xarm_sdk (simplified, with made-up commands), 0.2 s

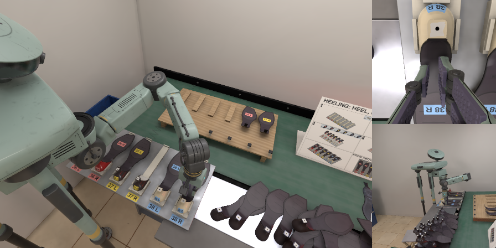R 434 -317 72, -1 0 -100, -29 96 1, 14. Base. Camera 145 -527 783, 54 46 -70, 68 -74 3
arm.set_servo_cartesian([434.2, -316.8, 72.2, 179.6, -0.5, -162.8])
arm.set_gripper_position(96)
base.move(0.0, 0.0, 0.0)

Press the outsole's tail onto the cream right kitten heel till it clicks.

arm.set_servo_cartesian([434.2, -316.8, 99.2, 180.0, 0.2, -162.7])
arm.set_gripper_position(173)
base.move(0.0, -0.1, 0.0)
